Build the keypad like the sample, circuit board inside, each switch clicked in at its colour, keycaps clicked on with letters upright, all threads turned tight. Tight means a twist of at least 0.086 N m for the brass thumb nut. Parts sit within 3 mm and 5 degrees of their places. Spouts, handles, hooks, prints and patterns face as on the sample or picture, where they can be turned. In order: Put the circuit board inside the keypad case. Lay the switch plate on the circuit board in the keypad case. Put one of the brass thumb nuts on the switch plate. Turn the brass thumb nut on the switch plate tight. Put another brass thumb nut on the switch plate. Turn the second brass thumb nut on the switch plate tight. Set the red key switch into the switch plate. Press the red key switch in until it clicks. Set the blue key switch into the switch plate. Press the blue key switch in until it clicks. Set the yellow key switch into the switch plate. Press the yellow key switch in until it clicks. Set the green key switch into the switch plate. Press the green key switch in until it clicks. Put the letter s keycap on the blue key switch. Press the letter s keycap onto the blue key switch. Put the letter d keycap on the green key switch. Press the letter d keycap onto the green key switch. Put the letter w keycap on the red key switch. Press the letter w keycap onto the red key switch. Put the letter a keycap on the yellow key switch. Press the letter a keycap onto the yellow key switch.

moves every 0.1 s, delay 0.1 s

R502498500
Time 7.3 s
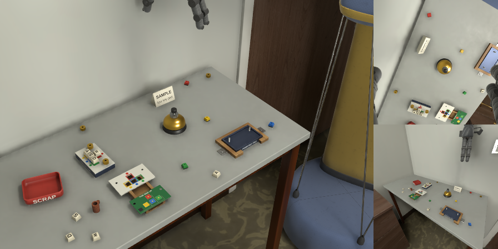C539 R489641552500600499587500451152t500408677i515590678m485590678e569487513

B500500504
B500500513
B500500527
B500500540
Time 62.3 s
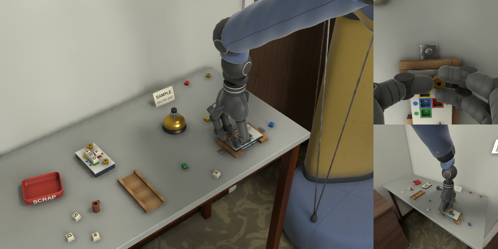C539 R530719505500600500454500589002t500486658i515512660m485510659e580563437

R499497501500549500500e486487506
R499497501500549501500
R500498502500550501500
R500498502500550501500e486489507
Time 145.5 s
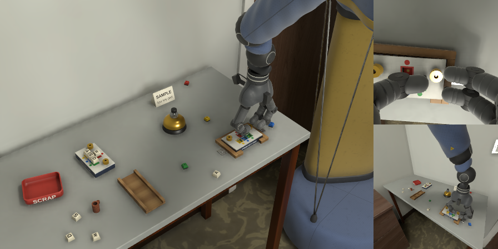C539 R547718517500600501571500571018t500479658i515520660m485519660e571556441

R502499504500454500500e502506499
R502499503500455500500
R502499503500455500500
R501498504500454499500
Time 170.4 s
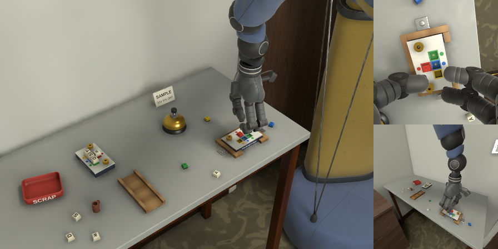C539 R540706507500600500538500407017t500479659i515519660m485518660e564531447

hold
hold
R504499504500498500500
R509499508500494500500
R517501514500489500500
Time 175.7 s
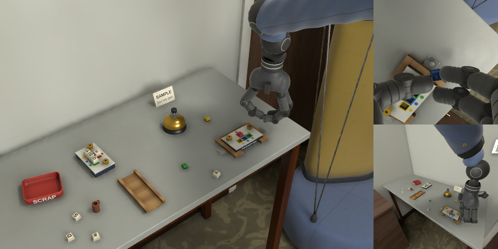C539 R556711519500600500597499477003t500485658i515514661m485507658e594568433

R481499482500468501500
R481500482499469501500
R484504485499473500500e500503500
R487508489500479500500e500506499
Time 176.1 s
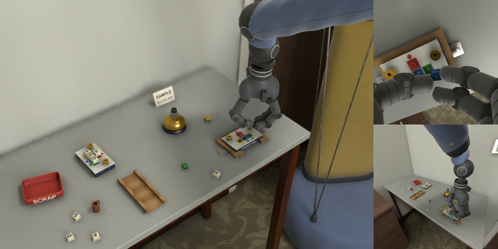C539 R547711510500600500597500525003t500485658i515514661m485507658e597567433

R491509493500486501500
R495507495499491501500t500504499i500493497m500499500
R499504498499495500500
hold
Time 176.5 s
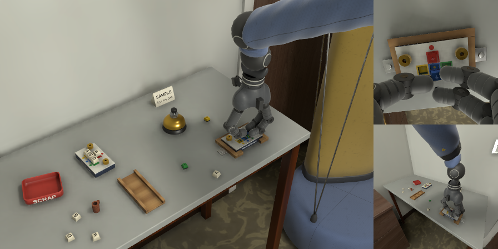C539 R542715506500600500588500547002t500485659i515514661m485507658e597569433

hold
Rt500505497i500492496m500499500
hold
R500500502
R499502503500501501500
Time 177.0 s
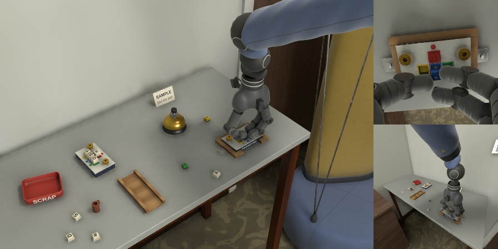C539 R543715506500600499587500548002t500485659i515514661m485505658e597570433

R500504503
R501506502
R500505501500500500500
R500503500
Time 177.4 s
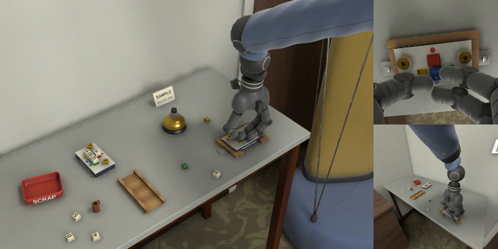C539 R542717506500600499588500548002t500485659i515514661m485505658e597572433

hold
hold
hold
Rt500504498i500494497
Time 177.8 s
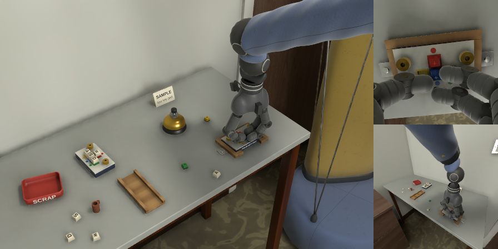C539 R542719506500600500588500548002t500485659i515514661m485505658e597573433

Rt500501499i500498499
Rt500499500i500501500m500501500
Rt500498500i500502500m500503500
Rt500496500i500504500m500504500
Rt500494500i500506500m500512501
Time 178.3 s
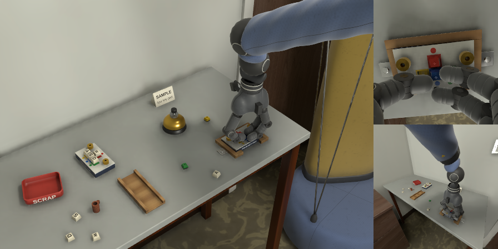C539 R542718506500600500588500548003t500485659i515514661m485506658e597573433

Ri500504499
Rt500498499m500509501
Rm500504501
hold
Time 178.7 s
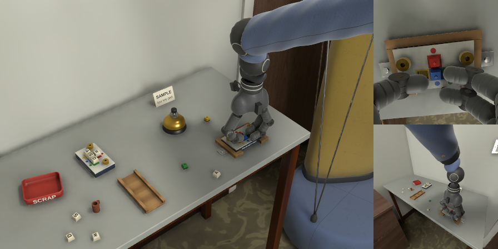C539 R542718506500600500588500548016t500479659i515519660m485517659e597573433

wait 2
R501498501m500501500
R501494501
R501490502500501500500
R503491503500504500500
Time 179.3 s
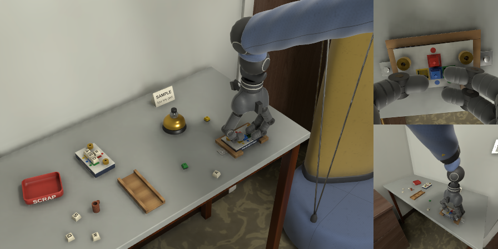C539 R542717506500600500588500547017t500479658i515519660m485519660e597573433

R504496504500508500500
R506498505500511500500
R507499506500513500500
R506499506500513500500
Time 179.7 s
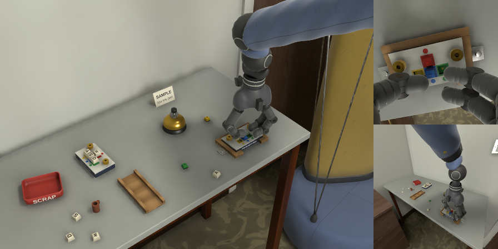C539 R544716508500600500593500536017t500479658i515519660m485519660e597571433

R505499505500510500500
R503500503500506500500
R502501502
R501503501
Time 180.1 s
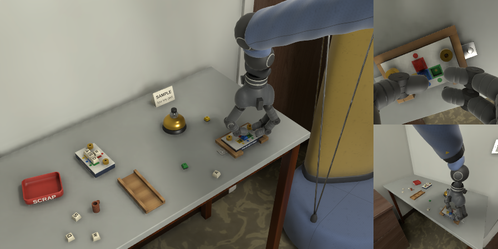C539 R545716509500600500597500523017t500479658i515519660m485519660e596571433

R501504501
R501505501
R502507501500500500500
R503509501t500499502
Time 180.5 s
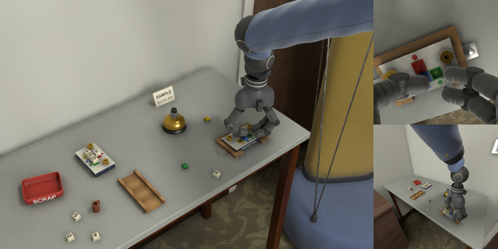C539 R545718509500600500597500523016t500480656i515519660m485519660e596572433

R504511501t500498504
R504512502
R504513502t500498507
Rt500498508
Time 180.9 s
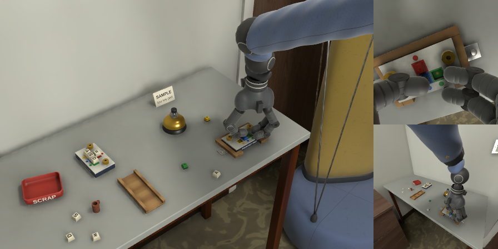C539 R545719509498600499597502523016t500481653i515519660m485519660e597574433

Rt500497510
Rt500496511
Rt500496512
Rt500495513
Rt500494513
R506512502t500493513
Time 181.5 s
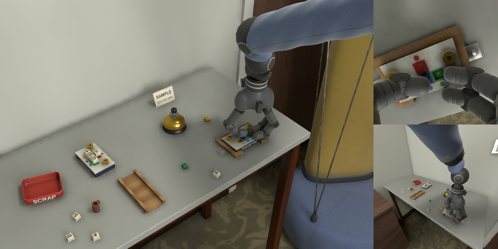C539 R545719509498600499597502523015t500482653i515519660m485519660e598574433

R505510502t500493513
R505507502t500492514
R504504501t500492513
R503502501t500491512
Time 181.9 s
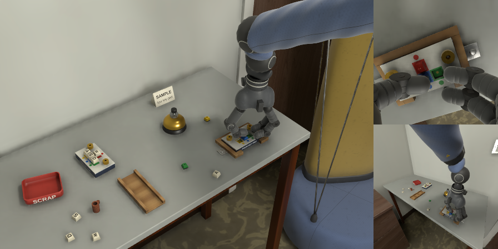C539 R545718509498600499597502523015t500481657i515519660m485519660e598573433

R502501501
R501498501
R500491501t500492505e494491501
R498485502500502499500e492485501
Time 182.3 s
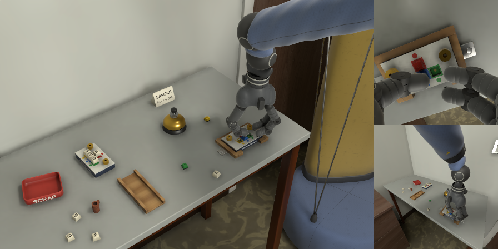C539 R546716509499600500597501523017t500480664i515519660m485519660e598571433

R495487506500507500500t500498497e488489501
R491493509499512501500t500505492
R485498513498519501500t500506492
R479498517498526501500
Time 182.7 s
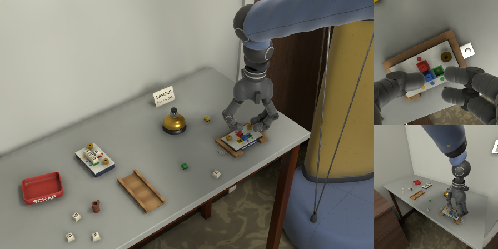C539 R543712511499600499599501514022t500475664i515519660m485519660e593567433

R474500521497531502500
R472500523497534502500t500501499
R472499524496536502500
R472498524495536502500
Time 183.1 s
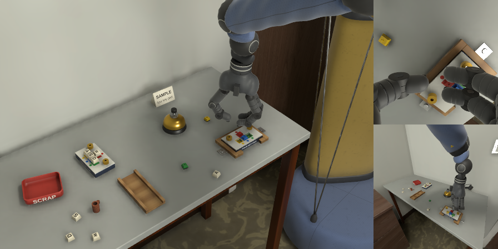C539 R532712519496600497595503470017t500479659i515519660m485519660e575568438

R472498524495535501500e451500521
R473499523495533501500
R477504520496529501500
R482508516496523501500
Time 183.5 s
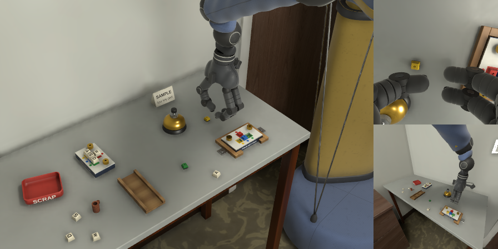C539 R520712529492599493567500426017t500480659i515519660m485519660e554568447

R488509511497516501500
R493508507498509500500
R498504503499504500500
hold
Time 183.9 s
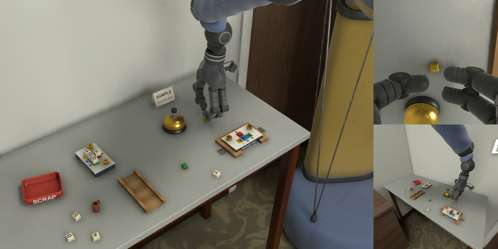C539 R513716533490599491546497411017t500480659i515519660m485519660e545571452

hold
hold
R500500501
R500503501
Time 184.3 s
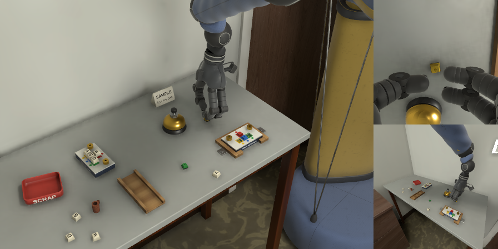C539 R513716533490599491545497411017t500480659i515519660m485519660e544571452

R500506501501499501500
R501508501
R502510501
R501509501
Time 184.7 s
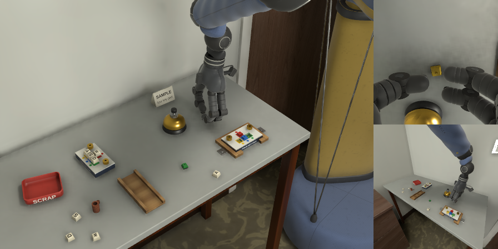C539 R513720534489599492545498411017t500480659i515519660m485519660e545573452

R500507501
R501504501
hold
hold
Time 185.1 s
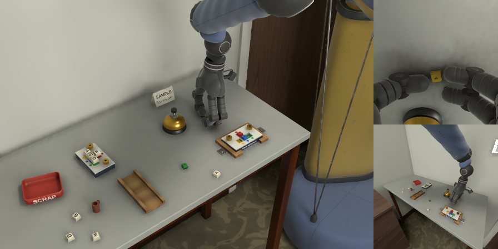C539 R513723533489599492546498411017t500480659i515519660m485519660e545576452

hold
Rt500505500i500495500m500495500
hold
hold
Rt500504500i500495500m500495500
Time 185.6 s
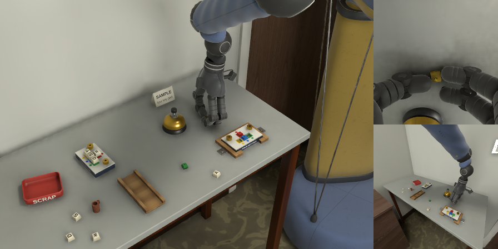C539 R513723533489599492546498411009t500484659i515515660m485515660e545576452

Ri500495500m500495500
Rt500499500i500500501m500495500
Ri500500499m500495500
Rt500501499i500498499m500500499
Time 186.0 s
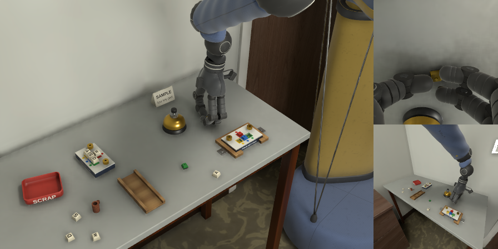C539 R513722533489599492546498411005t500485659i515514661m485510660e545576452

Rt500504498i500497499m500500499
Rt500505498i500496499m500500499
hold
Ri500495498
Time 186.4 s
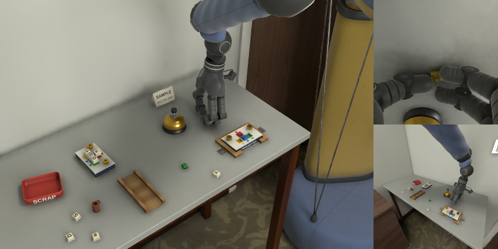C539 R513722534489599492546498411004t500485659i515514661m485509659e545576452

Rt500505497i500494497m500498499
hold
hold
R501492501
R501484500
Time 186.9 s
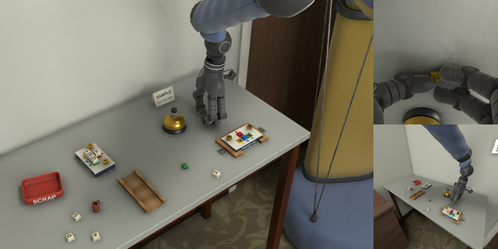C539 R513722533489599492546498411003t500485659i515514661m485508658e545576452

R505475495
R511470488
R519476479499500499500
R525487470
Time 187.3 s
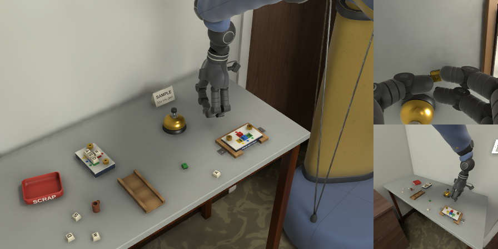C539 R516712530489599492546498411003t500485659i515514661m485507658e549568449

R531496463500501500500
R534499459500501500500
R532503462e554492480
R526508469e543497486
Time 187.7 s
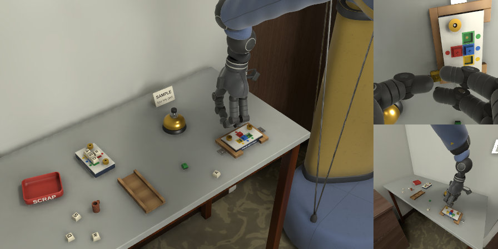C539 R529711513489599491545497411003t500485659i515514661m485507658e570562440

R517510479e532505490
R510509488499501500500e520509494
R506504494
R502501500500500500500
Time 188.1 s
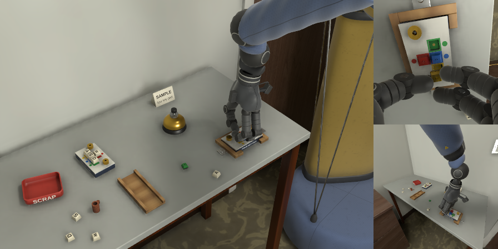C539 R536715505490599491544496410003t500485659i515514661m485507658e585562435

hold
hold
R501500501
R501502500
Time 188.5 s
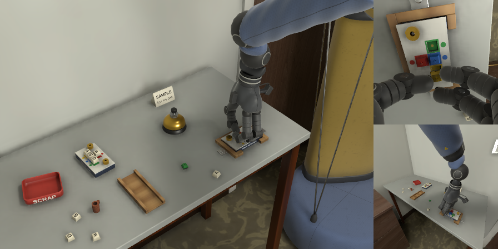C539 R536715505490599491544496410003t500485659i515514661m485507658e586562435

R501504500
R501506501499500500500
R501505501
R501503501
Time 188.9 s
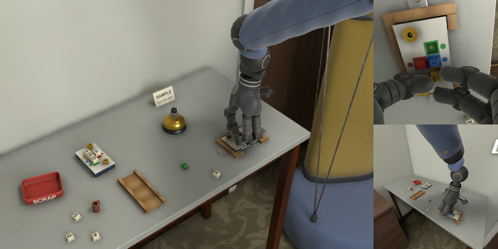C539 R536718504490599490544496410003t500485659i515514661m485507658e586565435

hold
hold
Rt500504498i500493496
hold
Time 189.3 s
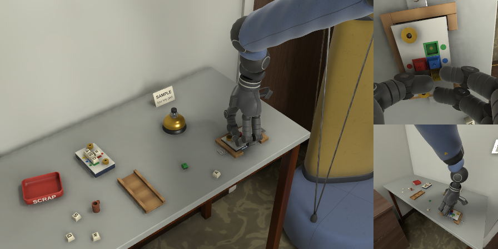C539 R536718504490599490544496410002t500486659i515514661m485507658e585566435

Rt500503498i500495497
Rt500501499i500498499
Rt500499500i500501500m500501500
Rt500498500i500503500m500502500
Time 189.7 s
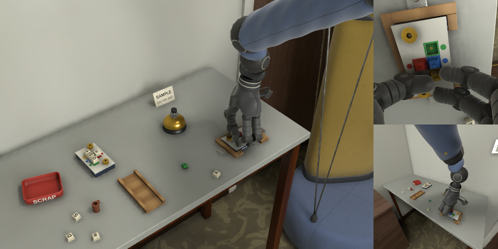C539 R536718504490599490544496410002t500486659i515514661m485507658e585566435

Rt500496500i500504500m500504500
Rt500494500i500505500m500509501
Rm500509501
hold
